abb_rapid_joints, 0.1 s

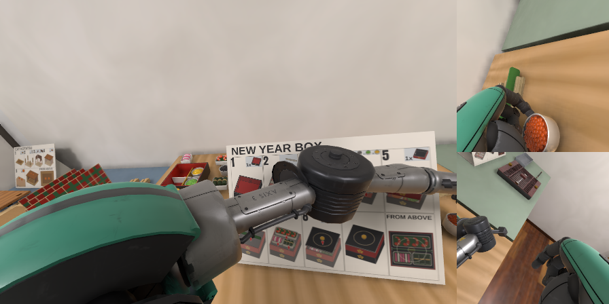R joints 154 28 -106 106 102 -105 110, 450 -96 315, -1 -2 -100, 72 -70 1, 41, tips 15 8 124, 15 85 126, 6 44 74, -10 40 66, -21 39 60. L joints 97 -6 -94 44 49 -80 61, 680 -16 35, -4 27 -96, -98 -18 0, 33, tips 15 -14 125, 16 -81 125, 6 -44 68, -10 -40 60, -21 -40 55. Torso joints 187. Base. Head 56 23. Camera 141 77 439, 42 77 -48, 82 -55 -16
T_ROB_R: MoveAbsJ [154.3,28.0,-106.5,105.6,102.3,-104.9,109.9], vmax, fine, tool0;
T_ROB_R: g_MoveTo 40.9;
T_ROB_R: Set_thumb [15.3,8.5,124.5];
T_ROB_R: Set_index [15.2,84.9,125.6];
T_ROB_R: Set_middle [6.4,43.7,73.7];
T_ROB_R: Set_ring [-10.0,40.0,65.9];
T_ROB_R: Set_little [-21.4,39.3,59.6];
T_ROB_L: MoveAbsJ [97.0,-6.0,-93.5,44.4,49.0,-80.0,60.9], vmax, fine, tool0;
T_ROB_L: g_MoveTo 33.1;
T_ROB_L: Set_thumb [15.3,-14.3,124.6];
T_ROB_L: Set_index [15.6,-81.3,125.5];
T_ROB_L: Set_middle [6.4,-43.7,68.3];
T_ROB_L: Set_ring [-9.6,-40.1,60.2];
T_ROB_L: Set_little [-21.1,-39.9,54.8];
Set_torso [187.1];
Set_base [0.0,0.0,0.0];
Set_head [56.3,22.8];

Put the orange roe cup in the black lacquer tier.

T_ROB_R: g_MoveTo 40.3;
T_ROB_R: Set_thumb [15.2,8.6,124.5];
T_ROB_R: Set_index [15.2,85.4,125.6];
T_ROB_R: Set_middle [6.4,43.7,73.8];
T_ROB_R: Set_ring [-10.0,40.0,66.0];
T_ROB_R: Set_little [-20.8,39.3,59.1];
T_ROB_L: g_MoveTo 18.6;
T_ROB_L: Set_thumb [16.1,-26.5,123.4];
T_ROB_L: Set_index [15.6,-68.3,124.5];
T_ROB_L: Set_middle [6.4,-43.7,64.8];
T_ROB_L: Set_ring [-9.6,-41.1,56.8];
T_ROB_L: Set_little [-21.2,-40.9,52.4];
